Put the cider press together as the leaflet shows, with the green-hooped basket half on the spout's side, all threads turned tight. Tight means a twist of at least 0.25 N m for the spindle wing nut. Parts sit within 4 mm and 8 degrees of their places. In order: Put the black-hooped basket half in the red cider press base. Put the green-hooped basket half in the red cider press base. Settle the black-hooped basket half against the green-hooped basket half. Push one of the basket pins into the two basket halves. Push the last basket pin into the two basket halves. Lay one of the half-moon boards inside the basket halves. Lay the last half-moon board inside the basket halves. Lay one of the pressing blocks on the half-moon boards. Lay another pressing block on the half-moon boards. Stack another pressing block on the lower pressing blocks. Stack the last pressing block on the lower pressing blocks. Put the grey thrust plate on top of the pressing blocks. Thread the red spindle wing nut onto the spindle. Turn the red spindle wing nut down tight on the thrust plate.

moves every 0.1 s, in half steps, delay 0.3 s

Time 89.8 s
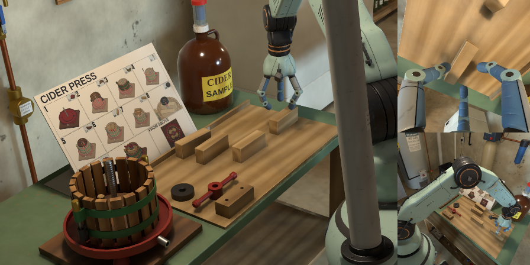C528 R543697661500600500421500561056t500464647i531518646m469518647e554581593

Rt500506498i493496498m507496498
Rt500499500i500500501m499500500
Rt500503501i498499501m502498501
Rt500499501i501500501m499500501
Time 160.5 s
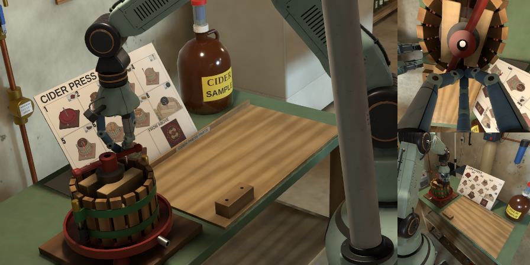C528 R448663550500600500445500583003t500492646i509505647m492505646e524562538

R457502416498482499500
R429504438498480499500
R412504465500480500500t500501500i501500500
R405502496500480500500
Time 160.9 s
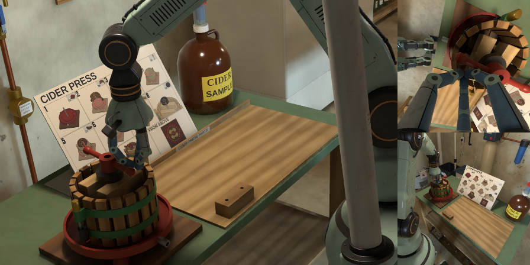C528 R451663529500600500432500573003t500490647i508505647m492505646e526559530

R409502528500480500500
R427504558499480502500
R448504576499482502500
R475502580499484502500
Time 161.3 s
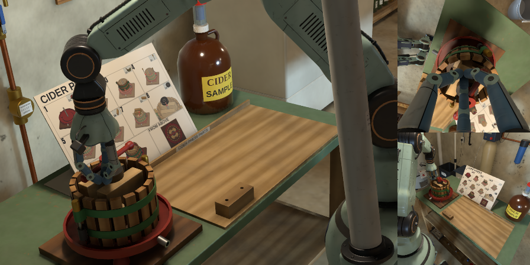C528 R435663523501600500423500564003t500491647i508504646m492505646e515567528

R496500571500486503500
R511500557502490501500m499501501
R513490536502492501500
R508472516
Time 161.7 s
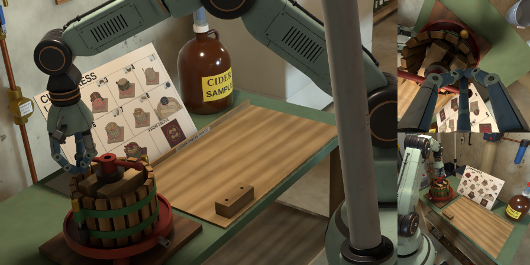C528 R424664538501600499415501552002t500491647i508505647m492504646e506577533

R508458499t500489500i509505500m491505500
R514456490t500477500i519511500m481511500
R525468486t500477500i520512500m480511500
R530484482
